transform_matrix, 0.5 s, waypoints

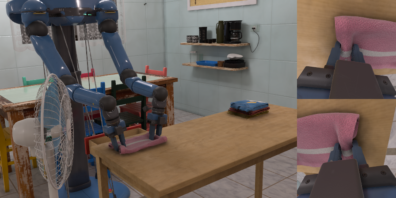R 619 -45 799, 0 21 -98, 1 -98 -21, 29. L 623 155 798, 0 -20 -98, 0 -98 20, 29. Base. Camera 1888 -726 1348, -81 55 -22, 57 82 -4
right matrix: 1.000 0.006 -0.002 0.619 0.006 -0.978 0.208 -0.045 -0.001 -0.208 -0.978 0.799; gripper: 0.029
left matrix: 1.000 0.003 -0.001 0.623 0.003 -0.979 -0.202 0.155 -0.001 0.202 -0.979 0.798; gripper: 0.029
base: 0.000 0.000 0.000

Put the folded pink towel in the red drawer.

right matrix: 1.000 0.005 -0.006 0.619 0.006 -0.959 0.283 -0.041 -0.004 -0.283 -0.959 0.797; gripper: 0.020
left matrix: 1.000 0.005 -0.001 0.623 0.004 -0.961 -0.276 0.150 -0.002 0.276 -0.961 0.797; gripper: 0.021
